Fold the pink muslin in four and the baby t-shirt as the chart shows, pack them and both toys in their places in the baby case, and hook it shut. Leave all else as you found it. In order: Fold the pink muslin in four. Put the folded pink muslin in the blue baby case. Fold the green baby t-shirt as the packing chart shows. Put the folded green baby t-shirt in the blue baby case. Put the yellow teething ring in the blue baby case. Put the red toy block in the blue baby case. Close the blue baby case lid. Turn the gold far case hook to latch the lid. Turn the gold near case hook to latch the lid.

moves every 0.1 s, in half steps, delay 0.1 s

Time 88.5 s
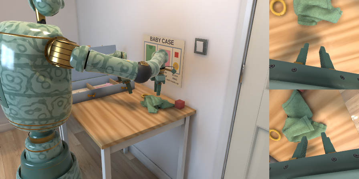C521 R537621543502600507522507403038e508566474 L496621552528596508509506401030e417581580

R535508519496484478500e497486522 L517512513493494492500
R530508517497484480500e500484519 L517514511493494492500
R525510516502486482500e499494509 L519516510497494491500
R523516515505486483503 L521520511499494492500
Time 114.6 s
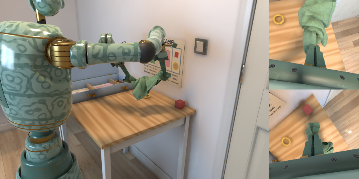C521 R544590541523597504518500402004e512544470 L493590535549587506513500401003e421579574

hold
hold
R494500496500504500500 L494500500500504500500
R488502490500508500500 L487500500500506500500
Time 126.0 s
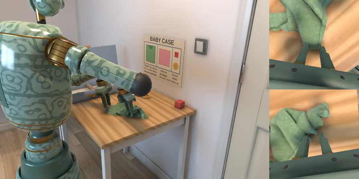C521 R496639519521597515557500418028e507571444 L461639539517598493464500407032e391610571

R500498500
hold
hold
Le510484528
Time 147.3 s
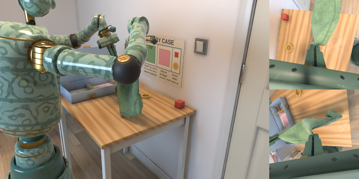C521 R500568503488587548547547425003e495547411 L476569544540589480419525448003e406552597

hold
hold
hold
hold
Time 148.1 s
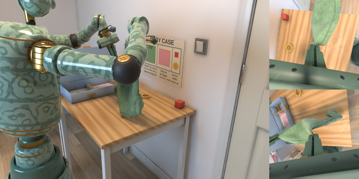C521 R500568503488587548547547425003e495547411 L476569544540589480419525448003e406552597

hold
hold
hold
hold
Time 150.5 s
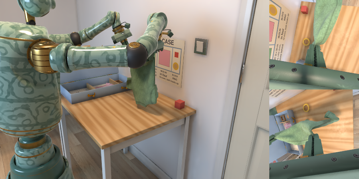C521 R524566529491588546553544428003e502542441 L494566573543589489424530443003e408550595

R529494532 L523494534506496498500
R525494529501498497500 L520494531
R522496526501498497500 L517496528503498497500
R519496523 L515496524
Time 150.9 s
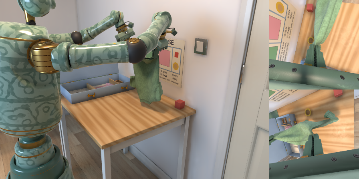C521 R530565536491588546555543428003e501539450 L499565581544589493425532442003e410548593

R515496518499500498500 L512496521502498499500
R514496514 L510496516502498499500
R508496510 L506496511
R505498507 L505496507502498499500
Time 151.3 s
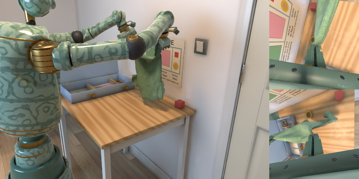C521 R533565540492588546555542428003e500537457 L502565585545589494426533442003e412547592

hold
hold
hold
hold
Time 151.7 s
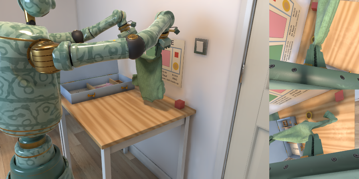C521 R534565540492588546555542428003e500537457 L502564585545589495426534441003e412546591

hold
hold
hold
hold
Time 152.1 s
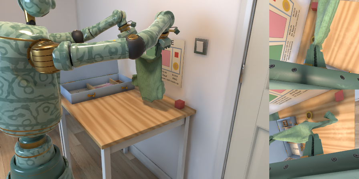C521 R534565540492588546555542428003e500537457 L502565585545589495426534441003e412546591

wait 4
R499502498499498498500 L497502499
R498506494 L497508497
R497514491 L494516494
R497522486 L491522493503500501500
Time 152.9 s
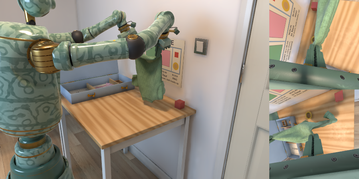C521 R533566540493589546556541428003e500538456 L502566585545589495426534441003e412548592

R495528485497500499500 L490528491
R492530484 L490530491503500501500
R491532486497500499500 L488530491503500501500
R491532486497500499500 L485532488
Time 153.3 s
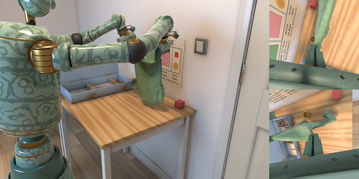C521 R533572537493589544556540428003e501542452 L500572583544590497426534442003e410552593

R486532486 L484534486501500504500
R483532487499500498500 L483534487
R479536484 L480534486501500504500
R477536483497500499500 L475536484
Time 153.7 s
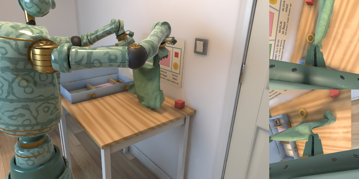C521 R530578534494590543557539427003e502545448 L497578581543590498426533442003e408556594

R472538482 L472540482501500502500
R470542481497500499500 L470542481501500502500
R469542479 L469544479501500504500
R468542475 L467544478501500504500
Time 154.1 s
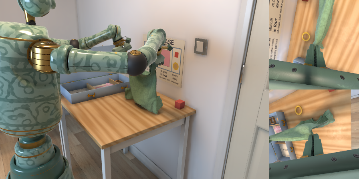C521 R524588530496591542557537426003e502552440 L491588577541591499425533442003e403563597

R466544476498500501500 L466544476501500504500
R466544476497500499500 L464544477
R466544476 L466544476501500504500
R464542477 L467542478
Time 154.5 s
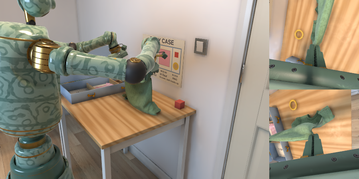C521 R518597525496591541557535426003e500557434 L484597572539592500425532442003e399569599

R466542476497500499500 L466540476501500504500
R467540478 L466540476503500503500
R467538480 L467538478501500504500
R468538477498500501500 L467538478501500504500
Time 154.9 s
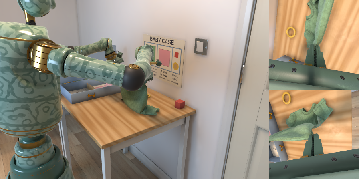C521 R511605521497592540557534425003e499560429 L479605568537593501424531443003e396572599

R466538476 L467538478501500504500e484528497
R466538476498500501500 L466538476501500504500
R466538476498500501500 L466538476499500504500
R466536476498500501500 L466538476499500504500
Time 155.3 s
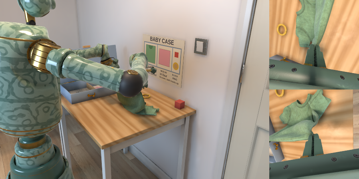C521 R504614516497592538557533425003e497564423 L471614563535594502423529443003e392579599

R466536476498500501500 L464538477501500504500
R466536476498500501500 L464536477501500504500
R466536476498500501500 L464534477501500504500
R466534476498500501500 L467534478500500506500
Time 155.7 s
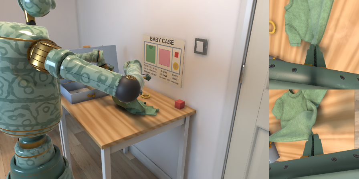C521 R497622511497593537557532424003e495567418 L464622558532595502423527443003e388583598

R467532478498500501500 L467532478
R467530478498500501500 L468530477501500504500
R469526479 L469526479501500504500
R470524481498500501500 L469524479
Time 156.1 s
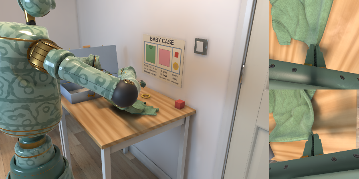C521 R490629506496593536557532424003e493569415 L457629553529596503422525443003e386587597

R472524480 L472522480499500504500
R471522479498500501500 L472522480
R471522479498500501500 L471520479499502504500
R469522479497500499500 L469520479
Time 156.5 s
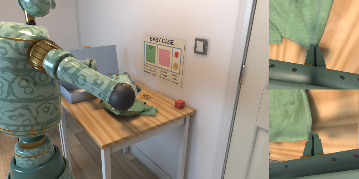C521 R484634502496594535557531424003e491571412 L451634549527596503422523443003e384589596

R467520480497500499500 L467522480499500504500
R469520479496500501500 L467520480
R471520479 L469520479499500504500e486518490
R471520479 L471518479
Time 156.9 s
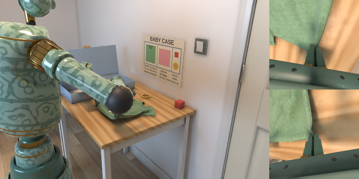C521 R479638498496594533557529423003e489572410 L446638545524597502421521443003e382591595

R472518480498500501500 L474516480499500503500
R472516482 L472516482499500503500
R476514485 L475514484
R477512485498500501500 L477512485501500504500
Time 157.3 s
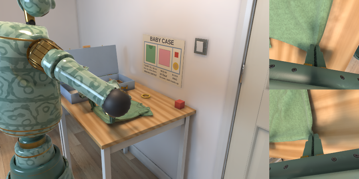C521 R472642494495595532557529423003e487574407 L439642540522598502420519442003e379595593

R483510487 L483510487
R486510490497500499500 L486508490499500503500
R489506493 L489506493
R492504496 L492504496
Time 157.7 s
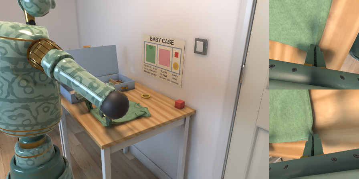C521 R469644491496595531557528422003e486575406 L436644538520598502420518442003e378596592

R497502497 L495502498
hold
hold
hold
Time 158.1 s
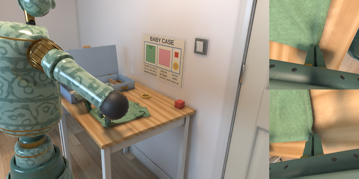C521 R468645491496595531557527422003e486575406 L435644538520598501420517442003e378597592

hold
R500500500500500500510 L500500500500500500510
R500500500500500500505 L500500500500500500505
hold
hold
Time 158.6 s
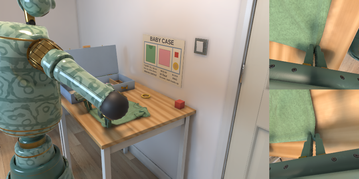C521 R468645491496595531557527422006e486575406 L435645538520598501420517442007e378597592

R499500498500500500506 L499500498500500500508
L499502498
R499502498500500500511 L497504499500500500514
hold
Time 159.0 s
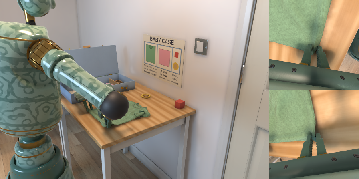C521 R468645491496595531557527422018e486575406 L435645537520598501420517442023e378597592

R500502500500500500506 L498502501500500500508
R501500497 L497502499
R501496496 L497498499
R502488495 L496490499
